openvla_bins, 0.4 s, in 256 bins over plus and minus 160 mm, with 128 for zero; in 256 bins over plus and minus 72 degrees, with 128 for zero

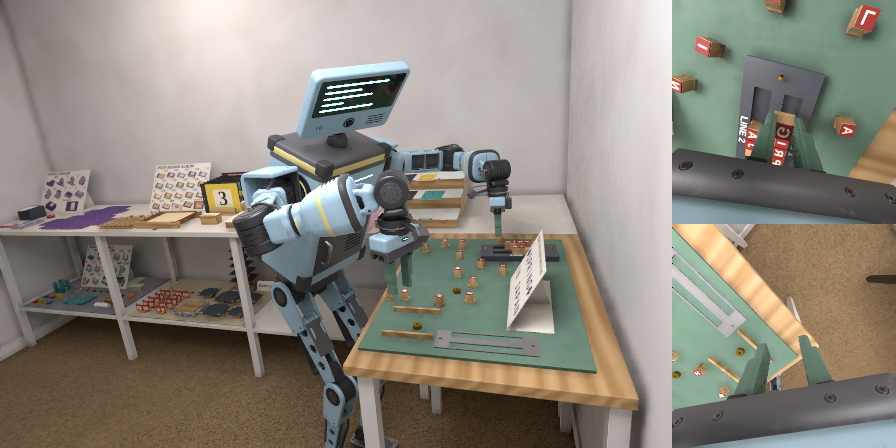R 135 128 980, 12 95 29, -74 28 -61, 36. L 554 24 1585, 8 99 15, 32 -16 93, 19. Base. Camera 633, -11 -95 -29

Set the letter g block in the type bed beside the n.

128 128 128 128 128 128 83 133 128 129 128 127 128 0 128 128 128
